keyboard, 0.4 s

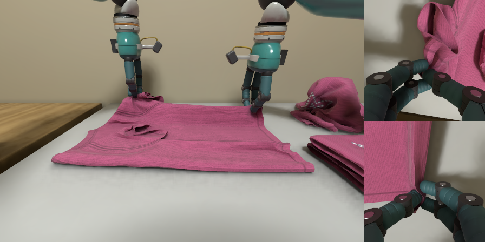R 183 117 379, 0 100 9, 1 -9 100, 0, tips 0 -10 144, 12 3 146, -12 1 146. L -134 92 432, -1 100 3, 13 3 -99, 0, tips 0 6 144, 12 -4 147, -12 4 143. Base. Head 0 23. Camera 171, 0 39 92, 100 0 0

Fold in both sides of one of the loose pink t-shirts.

R> r5 s14 i2 L> a3 r10 s28 i2 e9
